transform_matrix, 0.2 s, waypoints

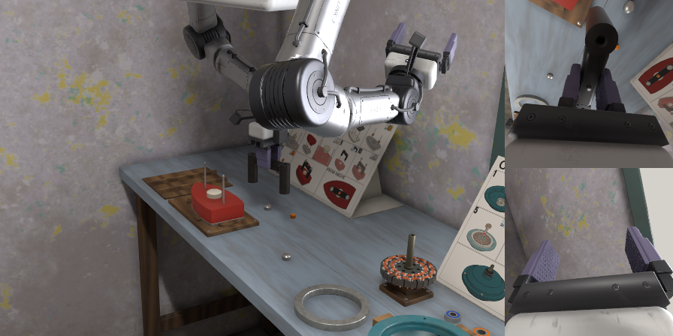R 230 -275 515, 76 17 62, 30 -95 -11, 94. L 160 93 175, 0 0 -100, 100 5 0, 24. Base. Camera -880 -968 696, 64 69 -34, 74 -68 1
right matrix: -0.570 0.300 0.765 0.230 -0.275 -0.947 0.167 -0.275 0.774 -0.115 0.622 0.515; gripper: 0.094
left matrix: -0.054 0.999 0.003 0.160 0.999 0.054 -0.003 0.093 -0.003 0.003 -1.000 0.175; gripper: 0.024
base: 0.000 0.000 0.000

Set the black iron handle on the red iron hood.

right matrix: -0.571 0.300 0.765 0.230 -0.275 -0.947 0.166 -0.275 0.774 -0.116 0.623 0.515
left matrix: 0.060 0.998 -0.003 0.133 0.998 -0.060 0.003 0.145 0.003 -0.004 -1.000 0.197; gripper: 0.016
